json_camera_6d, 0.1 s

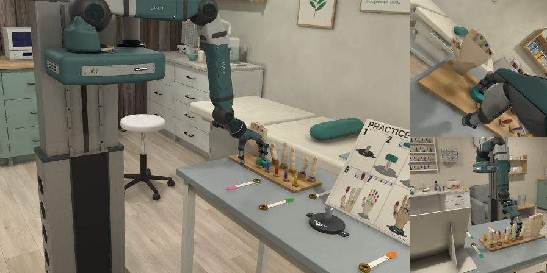R 177 79 1544, 11 92 38, 88 -26 40, 71, tips 15 4 125, 21 90 126, 4 90 125. Base. Camera 587, 5 -95 -31
{"arm": {"position": [0.177, 0.079, 1.544], "rotation": [-0.464, -0.293, 0.836, 0.879, -0.265, 0.396], "gripper": 0.071, "thumb": [0.015, 0.004, 0.125], "index": [0.021, 0.090, 0.126], "middle": [0.004, 0.090, 0.125]}, "base": [0.000, 0.000, 0.000]}

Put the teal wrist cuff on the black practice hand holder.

{"arm": {"position": [0.172, 0.083, 1.551], "rotation": [-0.476, -0.291, 0.830, 0.873, -0.268, 0.407], "gripper": 0.071, "thumb": [0.015, 0.004, 0.125], "index": [0.021, 0.090, 0.126], "middle": [0.004, 0.089, 0.125]}, "base": [0.000, 0.000, 0.000]}
